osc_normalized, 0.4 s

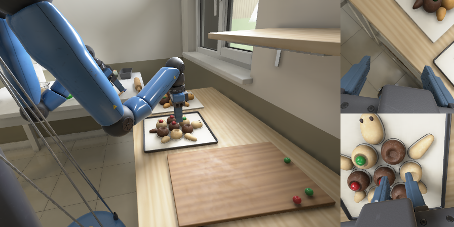R 526 -133 84, 3 -1 -100, -55 -83 -1, 30. L 438 251 173, 52 5 -85, 10 -100 0, 94. Base. Camera 12 -675 459, 59 68 -43, 74 -67 -6

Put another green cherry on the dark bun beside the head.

[0.129, -0.553, 0.000, -0.021, -0.030, 0.003, 0.37, 0.000, 0.000, 0.000, 0.000, 0.000, 0.000, -1.00, 0.000, 0.000, 0.000]
